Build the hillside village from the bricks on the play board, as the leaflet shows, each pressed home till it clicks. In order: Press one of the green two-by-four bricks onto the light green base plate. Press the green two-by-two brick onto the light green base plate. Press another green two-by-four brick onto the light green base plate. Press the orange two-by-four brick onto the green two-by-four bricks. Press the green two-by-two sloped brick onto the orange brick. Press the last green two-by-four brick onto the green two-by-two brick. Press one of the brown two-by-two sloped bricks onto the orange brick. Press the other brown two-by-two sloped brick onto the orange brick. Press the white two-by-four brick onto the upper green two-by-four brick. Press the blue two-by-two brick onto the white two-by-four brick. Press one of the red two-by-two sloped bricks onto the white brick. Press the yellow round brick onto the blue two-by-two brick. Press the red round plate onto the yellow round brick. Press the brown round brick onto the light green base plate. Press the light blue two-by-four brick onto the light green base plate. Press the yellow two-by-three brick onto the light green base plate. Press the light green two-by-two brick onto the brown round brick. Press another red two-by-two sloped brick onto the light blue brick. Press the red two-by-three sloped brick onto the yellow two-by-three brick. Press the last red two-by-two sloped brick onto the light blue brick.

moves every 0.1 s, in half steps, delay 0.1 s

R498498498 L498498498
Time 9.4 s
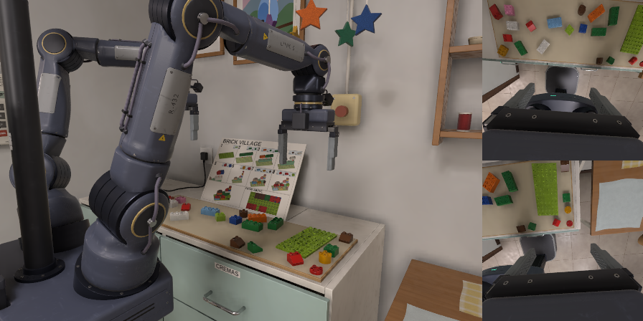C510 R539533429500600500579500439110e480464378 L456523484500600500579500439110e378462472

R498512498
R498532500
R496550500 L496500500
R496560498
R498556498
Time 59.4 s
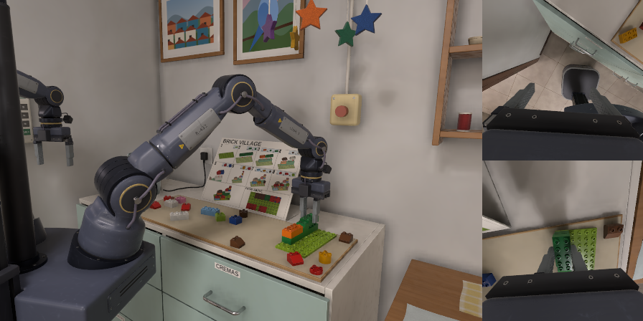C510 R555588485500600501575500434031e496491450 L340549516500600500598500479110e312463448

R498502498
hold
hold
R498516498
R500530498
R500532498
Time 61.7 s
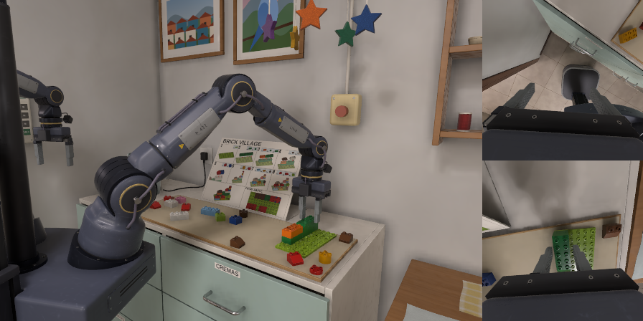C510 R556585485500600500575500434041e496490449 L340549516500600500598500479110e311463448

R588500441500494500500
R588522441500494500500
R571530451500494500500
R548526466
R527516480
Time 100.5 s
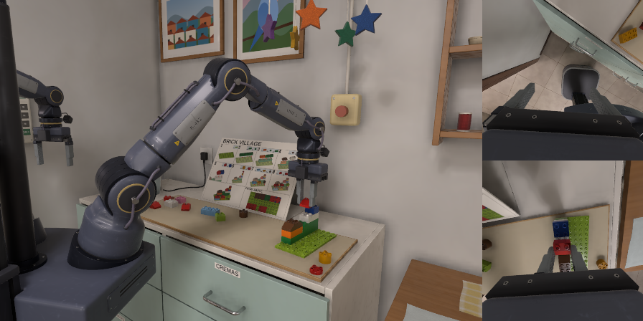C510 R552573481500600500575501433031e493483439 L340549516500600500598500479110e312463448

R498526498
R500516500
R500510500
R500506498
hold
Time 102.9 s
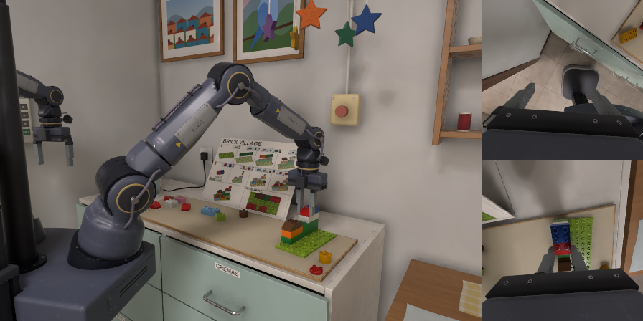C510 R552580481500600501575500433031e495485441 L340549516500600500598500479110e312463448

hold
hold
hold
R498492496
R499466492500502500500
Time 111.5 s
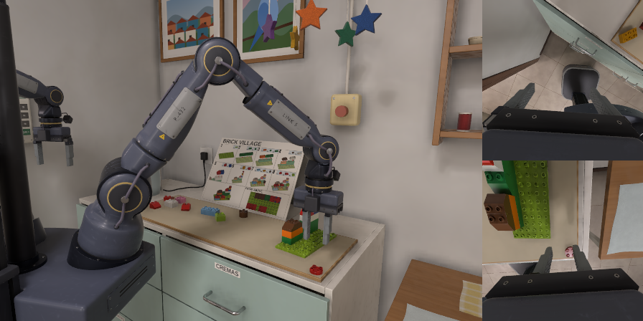C510 R549583433500600500581500442040e488476423 L340549516500600500598500479110e312463448

R491526453500496500500
R496514478
R497504492
hold
hold
R498508498e506504494
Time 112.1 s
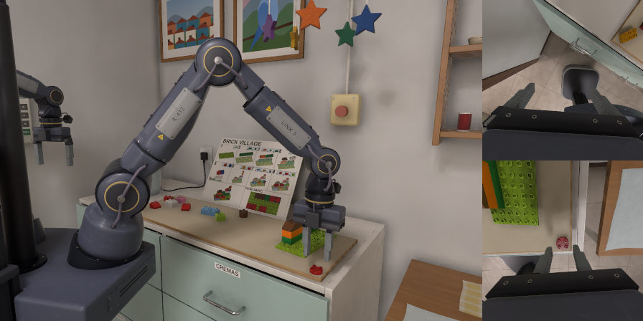C510 R547588425500600500583500444040e490477421 L340549516500600500598500479110e312463448

R498522498
R498534498
R500538500
R500530500
R498516498
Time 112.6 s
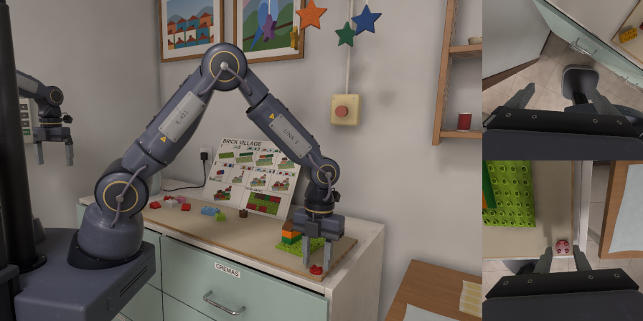C510 R547595425500600500583500444040e493480421 L340549516500600500598500479110e312463448

R498506498
hold
hold
hold
R498498500500502500460
hold
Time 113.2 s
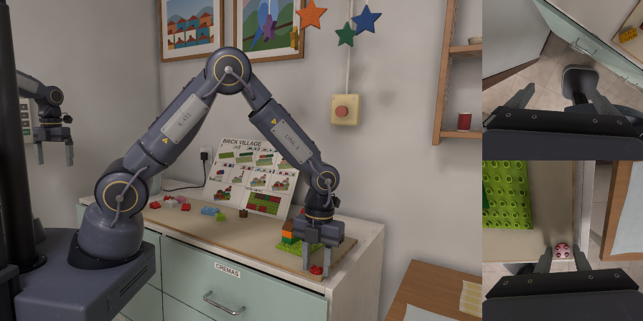C510 R548597425500600500583500444040e495481421 L340549516500600500598500479110e312463448

R498498498
hold
hold
hold
R501486508
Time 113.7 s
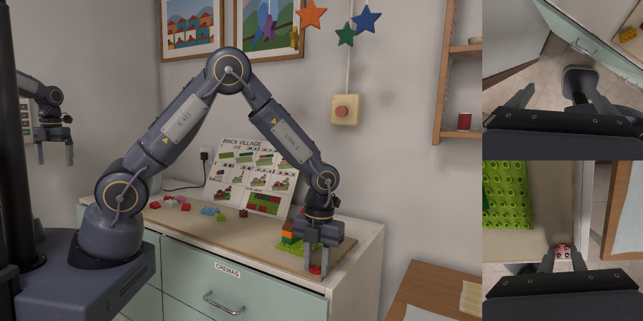C510 R547597425500600500582500443031e495481421 L340549516500600500598500479110e312463448

R504464522
R505448548500502498500
R509446576500504500500
R513448595500506500500
R515450599500506500500
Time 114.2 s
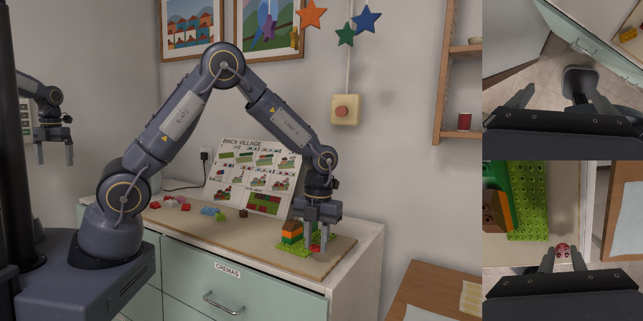C510 R550587438500600500581500442031e491478423 L340549516500600500598500479110e312463448

R515448603502506500500
R515450603502506500500
R513452601500506500500
R515452601500506500500
R515456599502506500500
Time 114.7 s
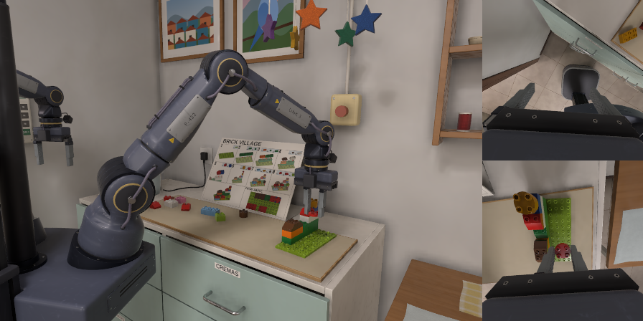C510 R554574465500600499578500437031e491479432 L340549516500600500598500479110e312463448

R513464595502506500500
R510478578500506500500
R508490560500504500500
R505496538
R501498514
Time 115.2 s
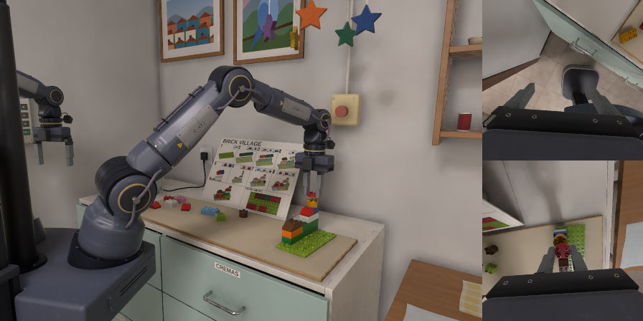C510 R558567487500600500575500433031e495486444 L340549516500600500598500479110e312463448

hold
hold
R500510498
R500520500
R498518500
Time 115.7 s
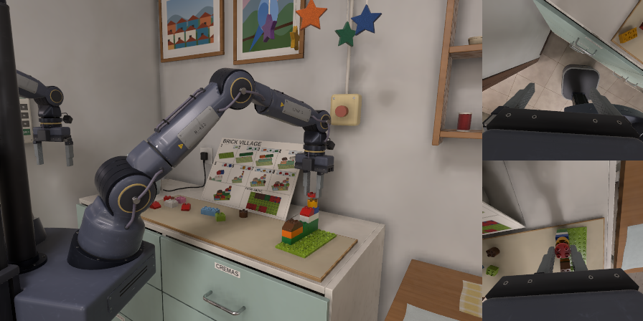C510 R558569488500600500575500433031e496488445 L340549516500600500598500479110e312463448

R498510498
hold
hold
hold
R498512498
R498522498
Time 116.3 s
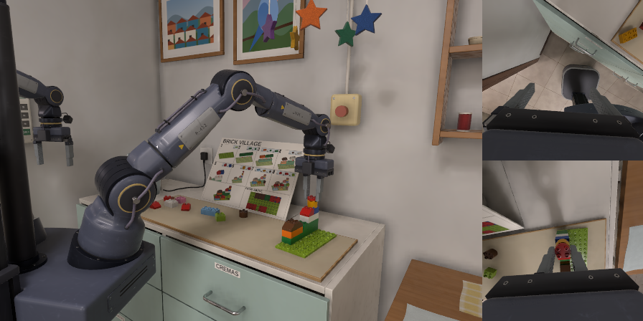C510 R558571488500600500575500433031e496489446 L340549516500600500598500479110e312463448

R498520498
R498516498500500500500
R498510498
R498502498
R498500498
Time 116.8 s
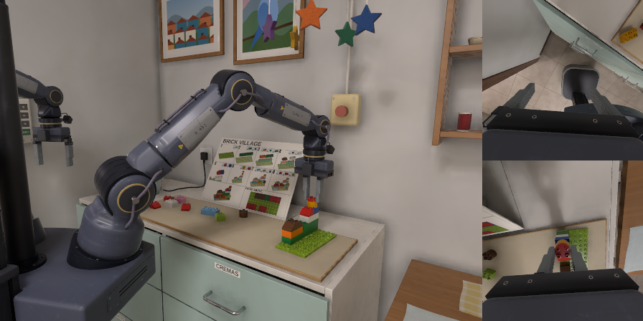C510 R558572488500600501575500433031e496489446 L340550516500600500598500479110e312463448

hold
hold
R498500498500500500510
R498500498500500500506
hold
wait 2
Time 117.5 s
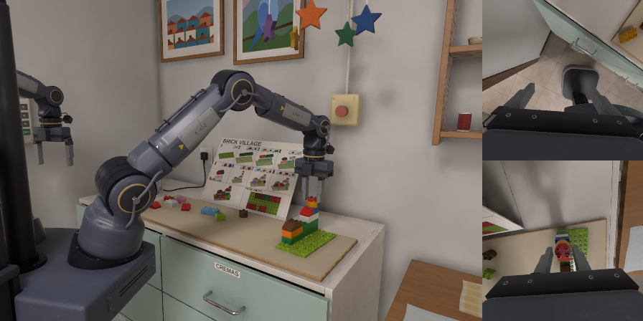C510 R558572488500600500575500433041e496489446 L340549516500600500598500479110e312463448

hold
R498492498
R498480498
R498476498
R498480498
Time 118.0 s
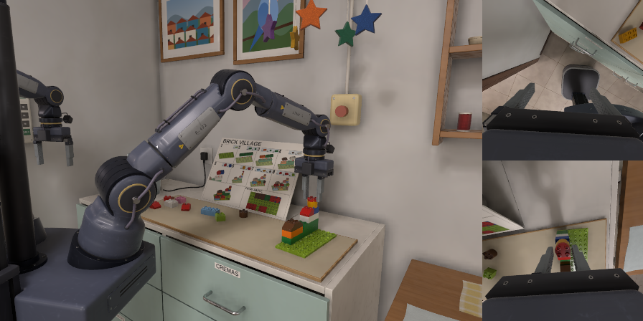C510 R558571488500600500575500433037e496488446 L340549516500600500598500479110e312463448

R498488498
hold
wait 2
R498498498500500500463
hold
hold
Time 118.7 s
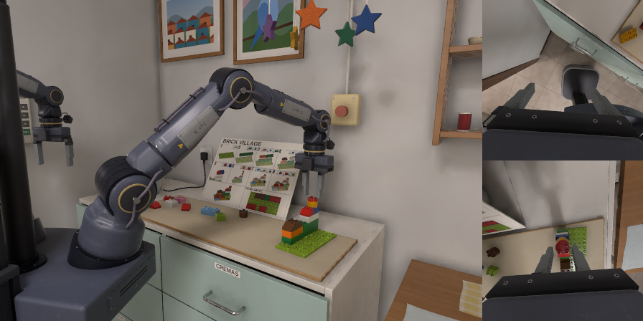C510 R558568488500600500575500433037e495487445 L340549516500600500598500479110e312463448

hold
hold
hold
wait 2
R500500498
R500506498
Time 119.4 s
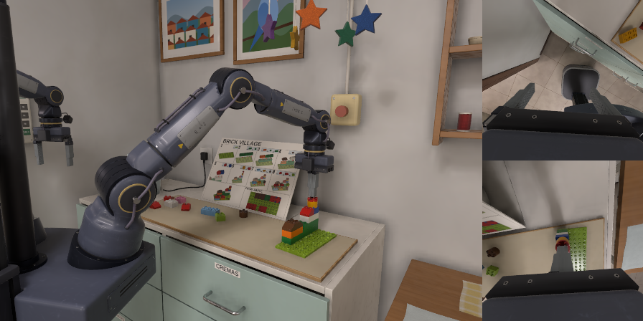C510 R558568488500600500575500433000e495487445 L340549516500600500598500479110e312463448

R498512498
R498518498
R498518498
R498520498
R498514498
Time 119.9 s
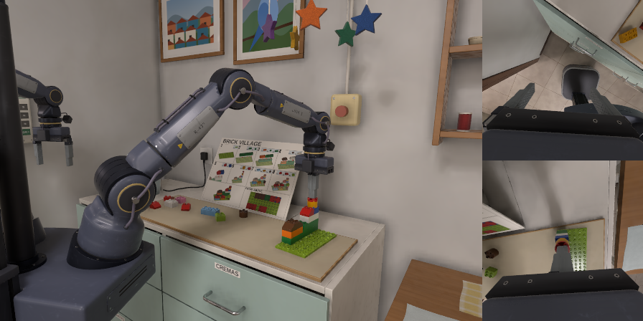C510 R558569488501600501575500433000e496488445 L340549516500600500598500479110e312463448

R498506498
R498502498
hold
hold
R482484507500510500540
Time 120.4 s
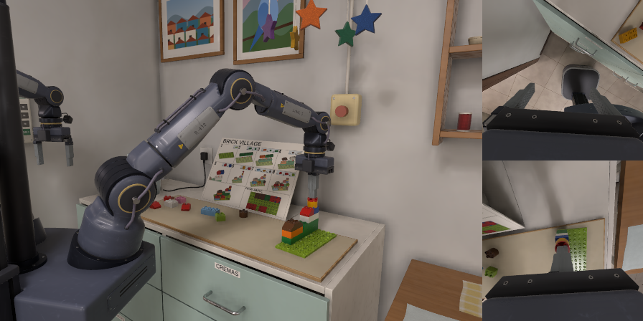C510 R558569488500600500575500433000e496488445 L340549516500600500598500479110e312463448

R463472519500522500500
R434478537500540500500
R415500548500552500500
R408520555500558500500
R408532555500558500500
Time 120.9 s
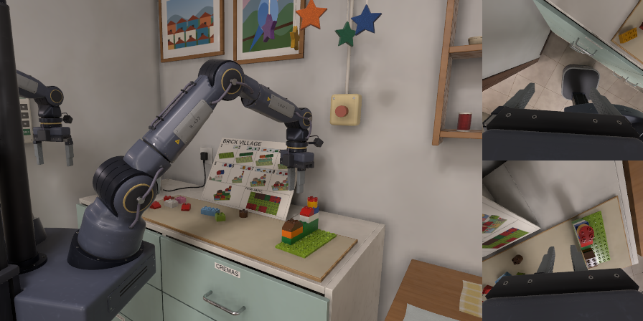C510 R543567497500600500549500413038e489482447 L340549516500600500598500479110e312463448

R410538553500556500500
R408540553502558500500
R410542553502558500500
R411542551500556502500
R415542548500554502500
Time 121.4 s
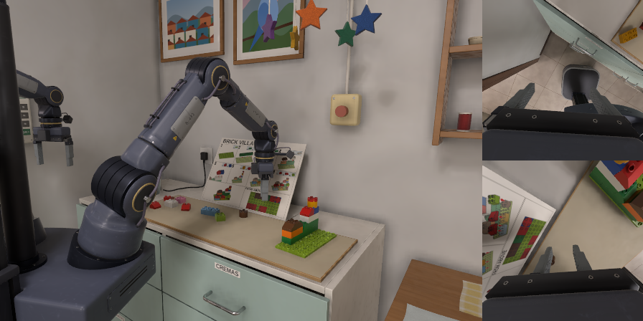C510 R519578512500600500498500400040e480480456 L340549516500600500598500479110e312463448

R423542544500548500500
R442536534500536500500e480512534
R465526521500522500500
R483514509502512500500
hold
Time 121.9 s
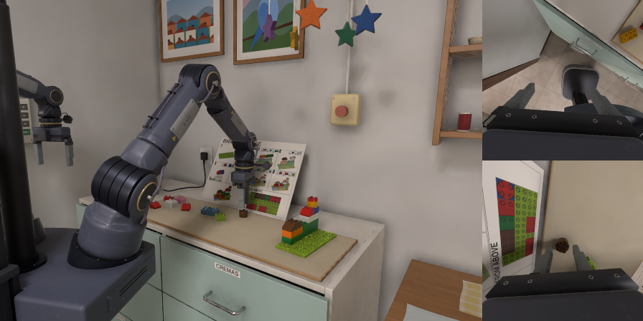C510 R504588521500600500465500406040e474482466 L340549516500600500598500479110e311463448

hold
hold
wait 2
R500516498
R500534498
R500536498
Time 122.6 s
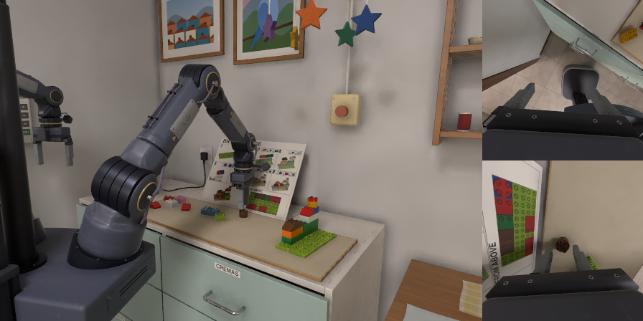C510 R504589521500600500464500407040e474483466 L340549516500600500598500479110e311463448

R500528498
R500514498
hold
R498498498
hold
R500498498500500500460
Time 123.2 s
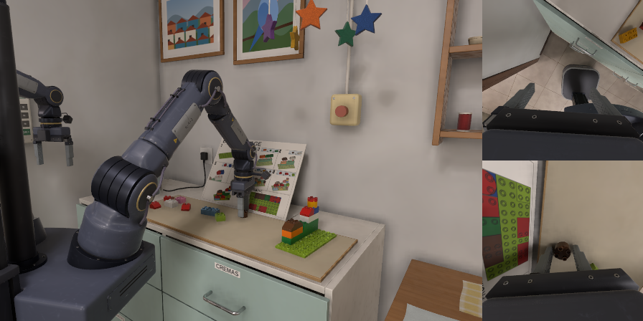C510 R504596521500600500464500407040e475486469 L340549516500600500598500479110e311463448

hold
hold
hold
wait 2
R500494498
R509472491
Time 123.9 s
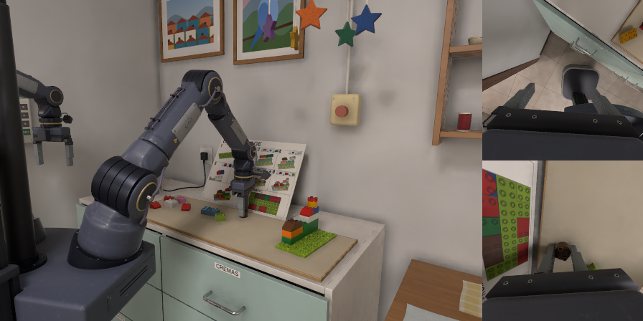C510 R504595521500600500464500407031e475486469 L340549516500600500598500479110e311463448

R523446482500498500500
R550432464500496500500
R573432451500496500500
R584436444500494500500
R588438440500494500500
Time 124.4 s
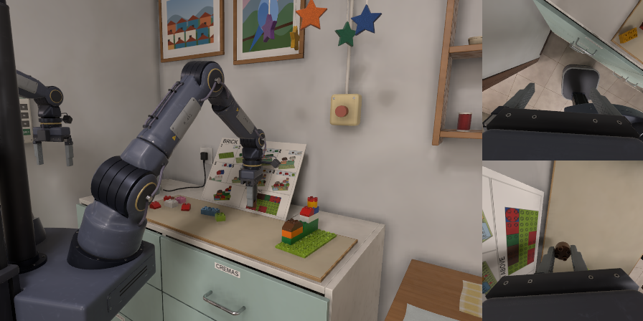C510 R514583515500600500466500406031e477481460 L340549516500600500598500479110e311463448

R588442440500494500500
R590442439498494500500
R590446439498494500500
R590448439500494500500
R590454437500492498500
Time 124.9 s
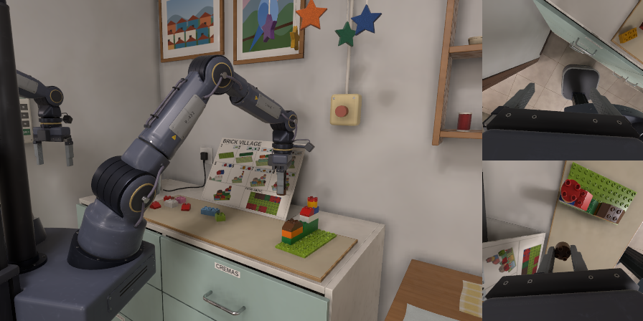C510 R538567499500600500472500404031e483479451 L340549516500600500598500479110e312463448

R586464440500492498500
R590486439500494500500
R590512439500494500500
R565558455
R538594471500498498500
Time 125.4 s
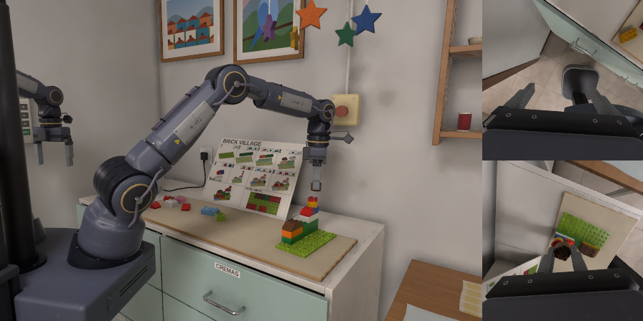C510 R562561483499600500478500402031e494487448 L340549516500600500598500479110e312463448

R523608482500498498500
R519596485
R513574489
R508552493
R502526498
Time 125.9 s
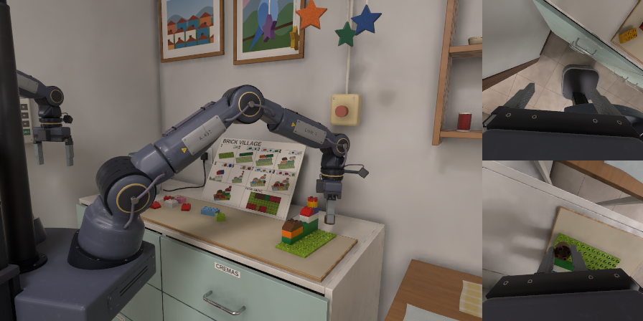C510 R570586477500600500479500402031e502498449 L340549516500600500598500479110e312463448

hold
hold
hold
hold
R498508498
R496518500
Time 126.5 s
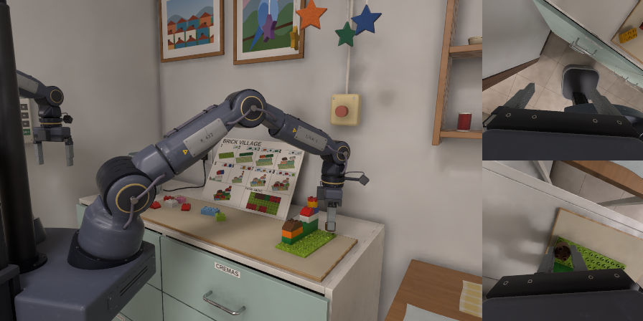C510 R570590477500600500479500402031e503500450 L340549516500600500598500479110e312463448

R496518500
R498508498
R498502498
hold
hold
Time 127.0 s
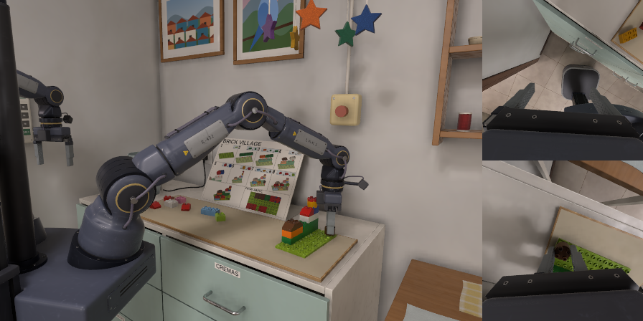C510 R570593477500600500479500402031e504501450 L340549516500600500598500479110e312463448

R498514498
R498524498
R498522498
hold
R498510498
R498502498
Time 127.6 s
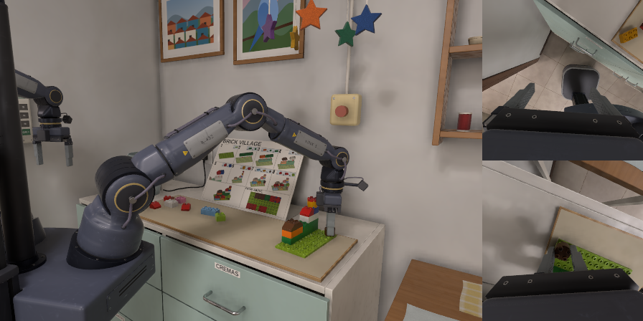C510 R570594477500600500479500402031e504502451 L340549516500600500598500479110e312463448

R498500498
hold
hold
R498500498500500500510
hold
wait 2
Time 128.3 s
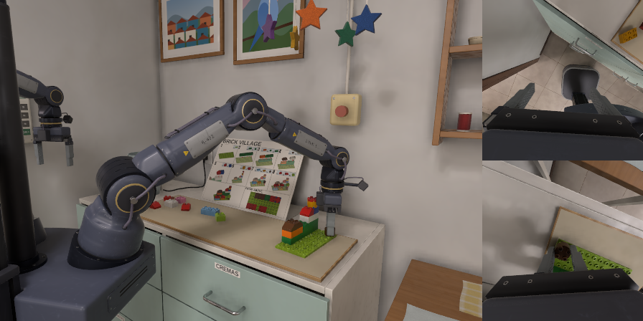C510 R570594477500600500479500402031e504502451 L340549516500600500598500479110e312463448

hold
hold
R498490498
R498460498
R496424500
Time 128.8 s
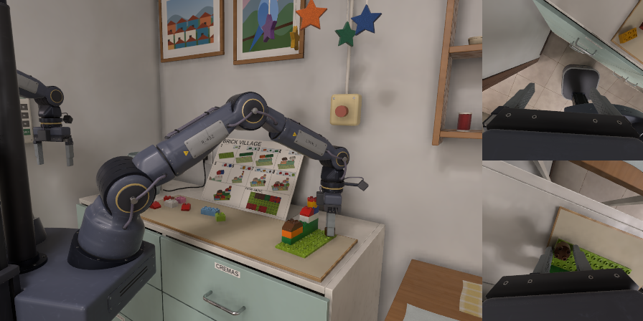C510 R570593477500600500479500402041e504502451 L340549516500600500598500479110e312463448

R482392507
R467380514500502500500
R453386521
R442408526500504502500
R419450538500506500500
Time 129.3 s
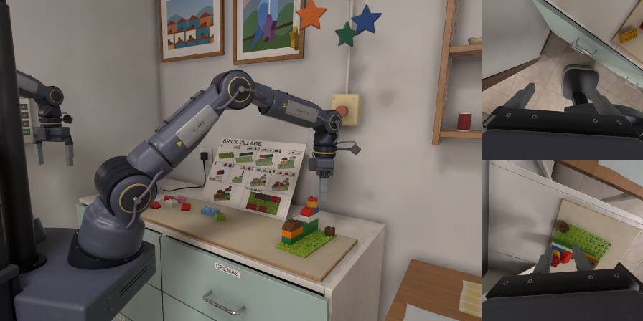C510 R563566481500600500478500402041e496489448 L340549516500600500598500479110e312463448

R395488552500506500500
R382512559500506500500
R384520557500508500500
R384524555500508502500
R380528557500508502500
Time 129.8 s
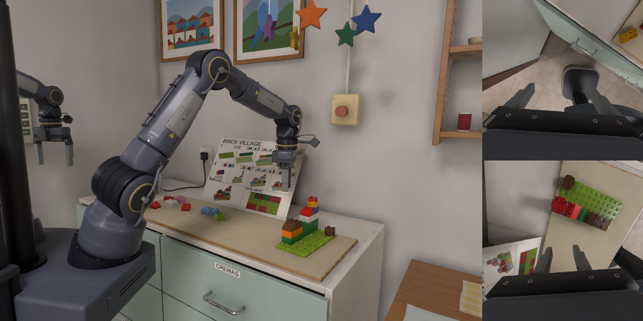C510 R535565496501600500472500404041e482477447 L340549516500600500598500479110e312463448

R386528556500508500500
R382530559500508500500e473494520
R386532556500508502500e476498526
R386534556500508502500
R386534554500506500500
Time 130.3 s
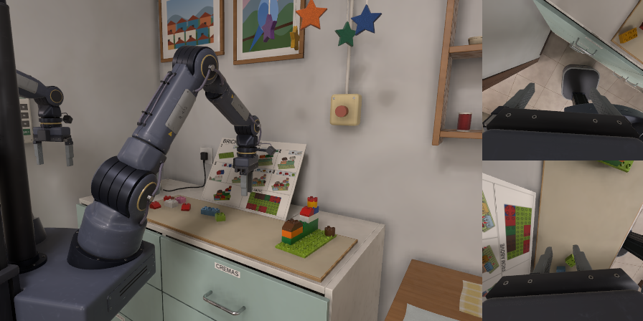C510 R503574512500600500465500406041e473474452 L340549516500600500598500479110e312463448

R390536554500506500500
R397538552502506500500
R405540545502506502500
R430536531500504502500
R461530519500502500500
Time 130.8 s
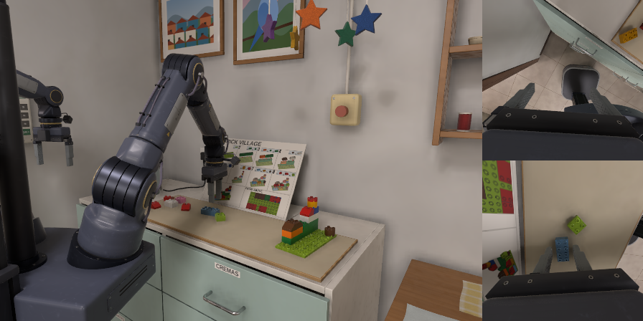C510 R476584526500600500459500409041e463476465 L340549516500600500598500479110e312463448

R482518507
R494506500
hold
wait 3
R502498498
hold
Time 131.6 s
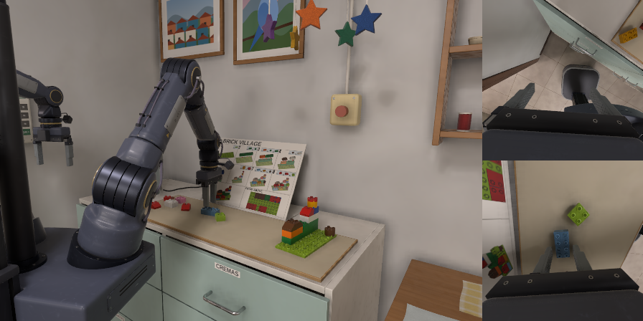C510 R473588528500600500459500409041e461478469 L340549516500600500598500479110e311463448

hold
hold
R500518498500502500500
R500534498
R500538498500502500500
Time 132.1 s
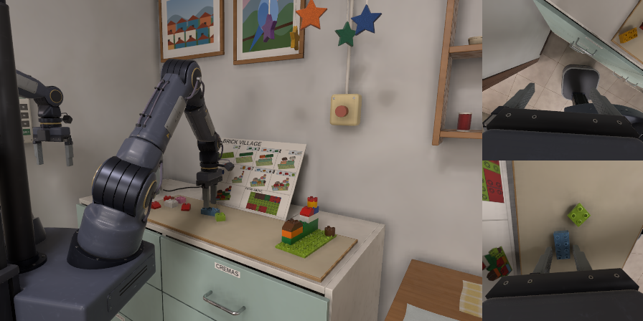C510 R473590527500600500458500409041e461479470 L340549516500600500598500479110e312463448

R500528498
R500516498
hold
hold
hold
R500498498502500500460
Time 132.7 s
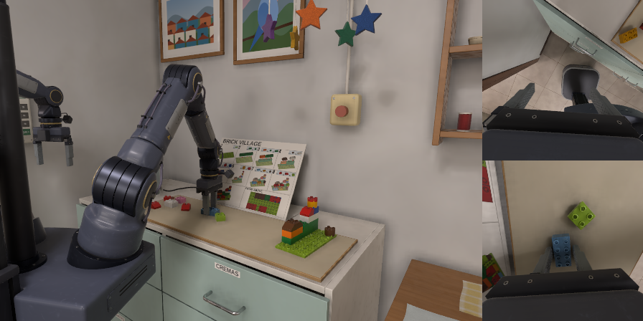C510 R473596528500600500458500409041e461482473 L340549516500600500598500479110e311463448

hold
hold
hold
hold
hold
R506482494500498500500
